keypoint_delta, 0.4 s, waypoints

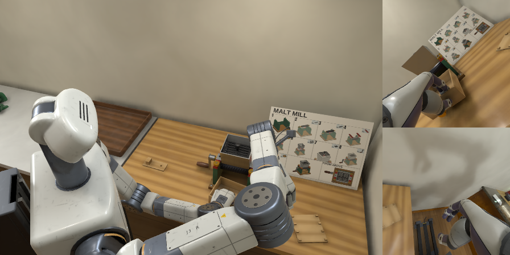R 245 754 565, 0 100 0, 45 0 -89, 35, tips 15 22 125, 24 72 125, 6 72 126, -10 41 66, -21 39 60. L 115 986 713, 13 92 36, -47 38 -80, 1, tips 15 -39 124, 24 -54 125, 8 -54 125, -10 -43 56, -22 -42 50. Base. Camera 1780, -2 63 78, 100 3 0

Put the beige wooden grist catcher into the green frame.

R500500500502500496498500504t500500500i500500500m500500500r500500499l500500500 L497500507501499505496502498t501484494i498507497m497512493r500500500l500500500 B500500500
